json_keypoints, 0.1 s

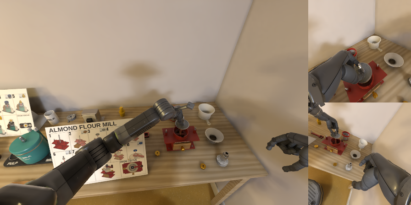R 386 -330 283, -7 25 -97, 97 26 0, 37, tips 15 11 124, 15 83 126, 6 44 74, -9 40 66, -22 39 60. L 566 -15 182, 5 -42 -91, -100 -8 -1, 7, tips 15 -31 124, 15 -61 126, 7 -45 62, -10 -43 55, -22 -42 51. Base. Camera 80 18 691, 75 19 -63, 24 -97 0
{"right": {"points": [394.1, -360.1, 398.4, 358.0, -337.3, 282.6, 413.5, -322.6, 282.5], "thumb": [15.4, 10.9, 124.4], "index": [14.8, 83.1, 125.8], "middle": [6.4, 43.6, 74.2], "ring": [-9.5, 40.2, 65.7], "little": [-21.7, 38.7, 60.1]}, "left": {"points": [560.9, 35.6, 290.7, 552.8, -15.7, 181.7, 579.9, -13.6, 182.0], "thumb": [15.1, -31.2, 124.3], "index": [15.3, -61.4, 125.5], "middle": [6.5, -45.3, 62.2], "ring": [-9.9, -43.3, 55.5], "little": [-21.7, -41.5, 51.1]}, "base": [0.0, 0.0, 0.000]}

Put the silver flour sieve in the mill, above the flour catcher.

{"right": {"points": [394.2, -360.2, 398.2, 358.1, -337.3, 282.4, 413.4, -322.7, 282.2], "thumb": [15.3, 11.0, 124.4], "index": [15.1, 82.8, 125.8], "middle": [6.4, 43.6, 73.9], "ring": [-9.5, 40.3, 65.4], "little": [-21.5, 39.1, 59.7]}, "left": {"points": [561.2, 35.0, 258.4, 556.7, -16.0, 149.4, 576.7, -14.5, 149.7], "thumb": [15.8, -42.4, 121.2], "index": [17.5, -50.3, 122.4], "ring": [-10.0, -43.7, 55.2], "little": [-21.1, -41.0, 51.2]}, "base": [0.0, 0.1, 0.000]}
